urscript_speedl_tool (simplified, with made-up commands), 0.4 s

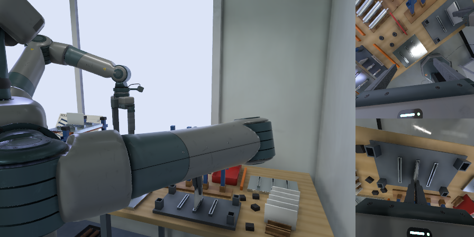R 84 457 926, 12 94 32, -93 0 36, 4. L -235 240 1009, 0 100 0, 64 0 -77, 128. Base. Camera 1342, 0 17 99, 100 0 0

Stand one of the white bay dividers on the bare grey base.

right: speedl(in_tool([0.008, 0.001, 0.020, 0.00, 0.00, 0.00]), a=5)
right: rq_move(254)
left: speedl(in_tool([0.000, 0.000, 0.000, 0.00, 0.00, 0.00]), a=5)
left: rq_move(0)
set_base([0.000, 0.000, 0.000])
